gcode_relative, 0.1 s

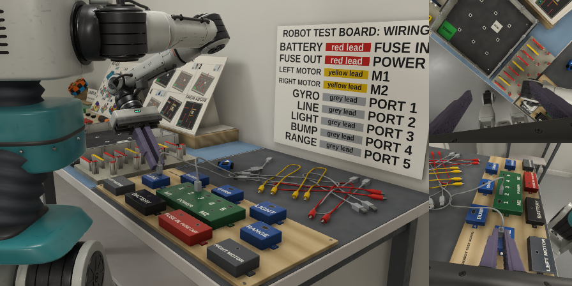R 257 -253 60, -54 -46 -70, -66 75 0, 11. L 439 -43 330, 0 0 -100, 0 -100 0, 128. Base. Camera -709 -447 364, 97 4 -25, 4 -100 0

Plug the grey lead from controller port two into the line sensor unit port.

T1 G91 G1 X0.1 Y0.0 Z-2.5 A0.0 B0.0 C0.0 S0.0
